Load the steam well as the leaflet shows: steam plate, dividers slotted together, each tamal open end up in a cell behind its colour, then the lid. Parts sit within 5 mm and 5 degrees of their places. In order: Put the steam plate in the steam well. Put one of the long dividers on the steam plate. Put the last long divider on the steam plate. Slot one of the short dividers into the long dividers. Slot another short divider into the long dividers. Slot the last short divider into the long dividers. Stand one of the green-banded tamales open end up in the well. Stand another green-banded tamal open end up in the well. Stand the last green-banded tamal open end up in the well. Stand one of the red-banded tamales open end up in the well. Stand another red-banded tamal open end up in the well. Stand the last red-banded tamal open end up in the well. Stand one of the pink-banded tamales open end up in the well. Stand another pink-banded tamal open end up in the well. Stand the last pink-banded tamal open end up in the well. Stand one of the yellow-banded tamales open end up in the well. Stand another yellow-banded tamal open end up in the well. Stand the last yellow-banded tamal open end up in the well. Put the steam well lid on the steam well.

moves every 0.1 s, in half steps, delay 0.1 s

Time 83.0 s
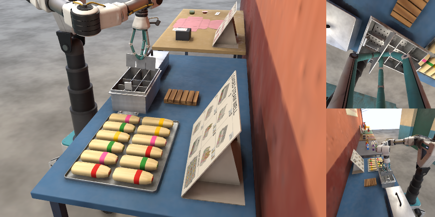C528 R467620604493600501476499403000t500494698i504504698m496504699e425556529

hold
R502510504500498500500t500515494m518488490
R502522504
R505530504499498502500
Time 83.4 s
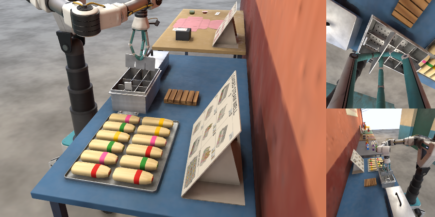C528 R467621604493600501478499402000t500494698i504504698m496504699e425557529

R503528503
R503522503
R503520503
R500518503500500497500
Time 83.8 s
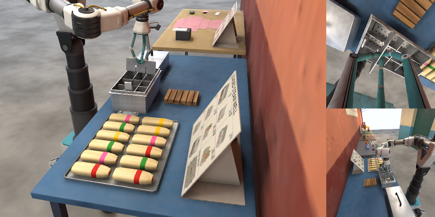C528 R467625604492600500478499402000t500494698i504504698m496504699e425559529

R497520503498500493500
R492522503498500490500
R490524505498500487500
R490532505498500490500
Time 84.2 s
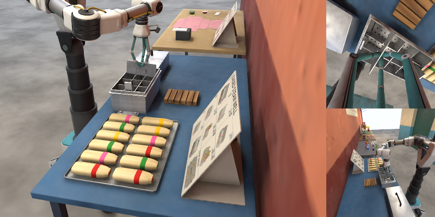C528 R468629604495600500478499402000t500494698i504504698m496504699e424560529

R495538503498500493500
R495548503
R496554502500500497500
R499554502
